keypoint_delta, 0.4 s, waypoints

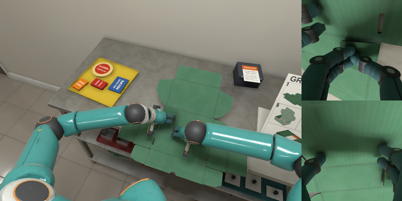R 161 752 395, 8 91 41, -95 -5 30, 90, tips 0 -54 145, 12 53 147, -12 53 147. L 85 735 483, 58 71 40, -77 32 55, 0, tips 0 6 142, 12 -3 146, -12 -4 146. Base. Camera 1633, 0 79 62, 100 0 0

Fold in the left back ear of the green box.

R503509516500509469488511475t500498501i500509500m500500500 L469486509513500482511496482t500483490i500514492m500515491 B500500500
